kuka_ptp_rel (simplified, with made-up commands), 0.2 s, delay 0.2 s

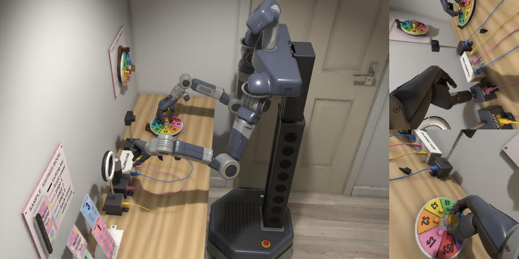R joints -3 15 0 98 13 -77 -18, 508 -129 871, 0 1 -100, 92 39 0, 23, tips 15 29 124, 24 66 125, 5 68 125, -9 40 59, -21 40 54. L joints 50 40 -28 84 59 -83 -98, 580 346 993, 62 16 -77, -26 97 0, 8, tips 15 -30 124, 15 -63 126, 7 -44 74, -10 -40 66, -22 -40 59. Torso joints 620. Base. Camera 242 1578 2148, 5 -79 -62, -100 -7 1

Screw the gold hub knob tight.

R: PTP_REL {A1 -4.96, A2 1.62, A3 -1.27, A4 -1.93, A5 -13.13, A6 -5.02, A7 21.99}
R: GRIP(8.2)
L: PTP_REL {A1 0.00, A2 -0.01, A3 -0.01, A4 0.06, A5 -0.01, A6 -0.01, A7 0.03}
L: GRIP(8.0)
